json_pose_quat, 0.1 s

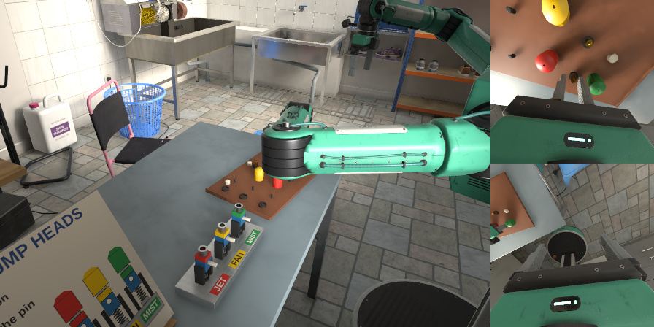R 548 -172 316, 0 0 -100, 0 -100 0, 110. L 554 194 37, -1 1 -100, 28 -96 -1, 23. Camera 30 1045 642, 56 -66 -50, -75 -66 3
{"right": {"position": [0.548, -0.172, 0.316], "rotation": [0.001, 1.000, 0.000, -0.001], "gripper": 0.110}, "left": {"position": [0.554, 0.194, 0.037], "rotation": [0.003, -0.990, -0.142, 0.005], "gripper": 0.023}}

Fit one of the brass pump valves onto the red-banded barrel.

{"right": {"position": [0.549, -0.172, 0.317], "rotation": [0.000, 1.000, 0.000, -0.001]}, "left": {"position": [0.555, 0.194, 0.037], "rotation": [0.003, -0.990, -0.142, 0.004]}}
